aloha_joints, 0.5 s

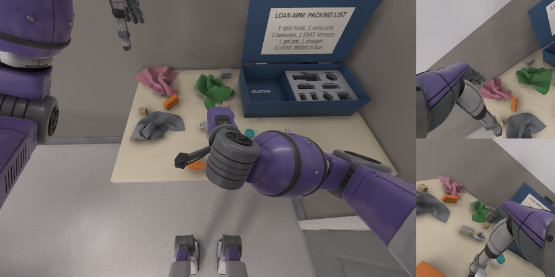R joints 65 26 -73 138 -7 -109 72, 399 -18 902, 26 0 -97, 97 1 26, 96, tips 15 -11 123, 23 103 125, 6 105 125, -10 40 66. L joints 88 28 -26 108 39 -115 35, 555 173 1097, 0 0 -100, -100 0 0, 96, tips 15 12 123, 21 -106 124, 4 -106 125, -13 -107 122. Torso joints 421. Base. Head 0 60. Camera 157 0 1285, 50 0 -87, 0 -100 0
[1.537, 0.490, -0.456, 1.893, 0.675, -2.009, 0.608, 1.00, 0.015, 0.012, 0.123, 0.021, -0.106, 0.124, 0.004, -0.106, 0.125, -0.013, -0.107, 0.122, 1.129, 0.451, -1.278, 2.415, -0.118, -1.908, 1.265, 1.00, 0.015, -0.011, 0.123, 0.023, 0.103, 0.125, 0.006, 0.105, 0.125, -0.010, 0.040, 0.066, 0.421, 0.000, 0.000, 0.000, -0.001, 1.049]

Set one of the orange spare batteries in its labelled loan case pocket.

[1.537, 0.490, -0.456, 1.893, 0.675, -2.009, 0.608, 1.00, 0.015, 0.012, 0.123, 0.021, -0.106, 0.124, 0.004, -0.106, 0.125, -0.013, -0.107, 0.122, 1.086, 0.354, -1.314, 2.381, -0.154, -2.002, 1.289, 0.57, 0.015, 0.013, 0.124, 0.024, 0.078, 0.126, 0.006, 0.081, 0.125, -0.010, 0.041, 0.066, 0.421, 0.000, 0.000, 0.000, -0.001, 1.049]
